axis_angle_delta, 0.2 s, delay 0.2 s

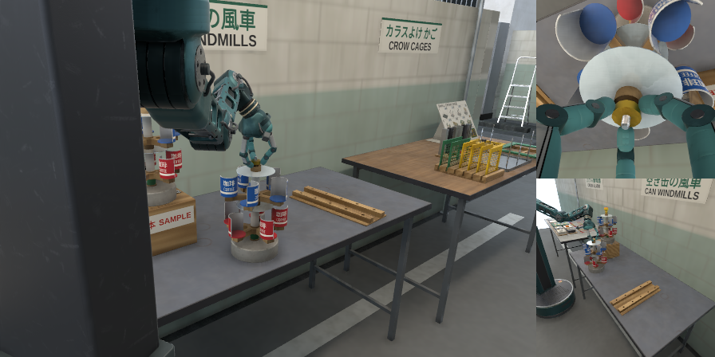R 676 157 312, 23 8 -97, -29 96 1, 28, tips 0 -21 152, 21 12 153, -19 11 152. Base. Camera -356 -364 643, 86 40 -32, 43 -90 2

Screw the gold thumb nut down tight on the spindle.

position: 0.0 0.0 -0.1; rotation: 0.00 0.00 1.00 38.0; gripper: 3.4; thumb: 0.0 -0.3 0.0; index: 0.2 0.1 0.0; middle: -0.3 0.2 0.0
base: 0.0 0.0 0.0
